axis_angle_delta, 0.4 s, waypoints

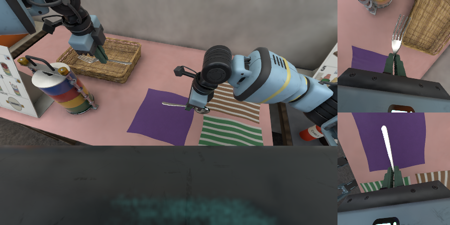R 427 -76 922, 5 21 -98, 97 -25 -1, 6. L 565 240 1031, 19 -2 -98, 97 -13 19, 6. Base. Head 0 60. Camera 151 0 1353, 50 0 -87, 0 -100 0

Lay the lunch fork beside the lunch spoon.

right position: -1.2 8.2 -5.9; rotation: 0.11 -0.14 -0.98 2.9; gripper: 0.5
left position: 0.0 0.0 0.0; gripper: 0.5
